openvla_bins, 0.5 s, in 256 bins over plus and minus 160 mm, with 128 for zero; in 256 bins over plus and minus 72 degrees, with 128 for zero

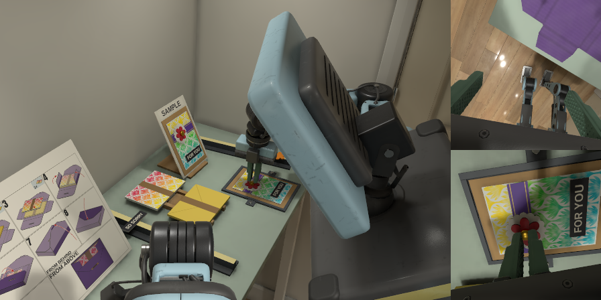R 81 79 1312, -7 84 53, 93 24 -26, 8. L -64 293 634, -6 85 53, 15 -52 84, 110. Base. Camera 795, 6 -85 -53

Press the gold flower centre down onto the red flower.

127 131 130 128 128 128 1 128 128 128 128 128 128 255 128 128 128
